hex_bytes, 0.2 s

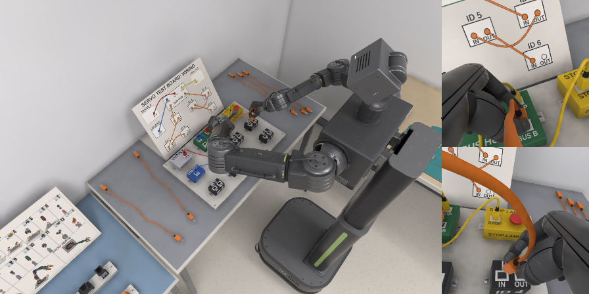R 126 1180 947, -34 92 -21, -40 6 91, 0, tips -2 38 100, 17 42 104, 6 38 53, -8 36 47, -18 35 43. L -22 1212 925, 30 89 33, 81 -5 -59, 2, tips 12 -28 104, 13 -48 106, 5 -37 53, -8 -36 47, -18 -35 43. Base. Camera 2067, -1 84 55, 100 2 0

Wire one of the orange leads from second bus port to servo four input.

800800800800800800FFF8008008008008008008008008008008008008008008007F17F980A82E7FF7B2FF6800800800800800800800800800800800800800800800800800800
